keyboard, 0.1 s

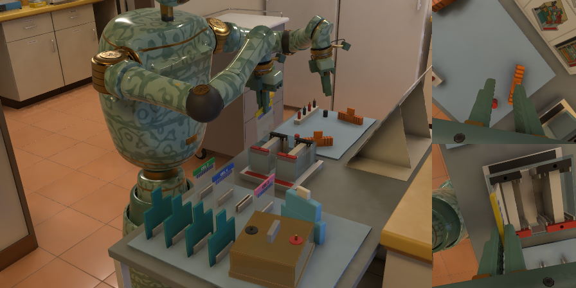R 120 518 1314, 6 99 9, 82 0 -57, 4. L 348 535 1495, 18 98 1, 2 0 -100, 24. Base. Camera 725, -2 43 90, 100 5 0

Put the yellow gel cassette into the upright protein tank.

R> f1 x4
